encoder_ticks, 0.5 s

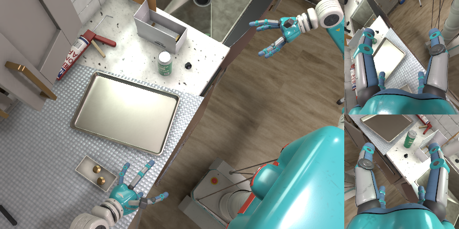R joints 7 63 25 119 -82 78 -83, 417 -383 255, 56 59 -58, 47 -81 -36, 126, tips 0 -73 123, 72 0 123, 0 72 123, -72 0 123. L joints 37 58 -8 108 -64 88 -123, 405 230 249, -4 -80 -60, -99 -6 15, 126, tips 0 73 123, 73 0 123, 0 -73 123, -73 0 123. Torso joints 527. Camera 314 233 1063, 19 -24 -95, -76 -65 1
2125,2762,2334,3398,1111,2937,1103,126,0,-73,123,72,0,123,0,72,123,-72,0,123,2465,2705,1953,3278,1316,3046,647,126,0,73,123,73,0,123,0,-73,123,-73,0,123,527

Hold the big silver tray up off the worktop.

2126,2762,2334,3398,1111,2937,1104,93,0,-52,128,64,0,125,0,52,128,-52,0,128,2465,2705,1954,3278,1317,3046,646,126,0,73,123,73,0,123,0,-73,123,-73,0,123,527
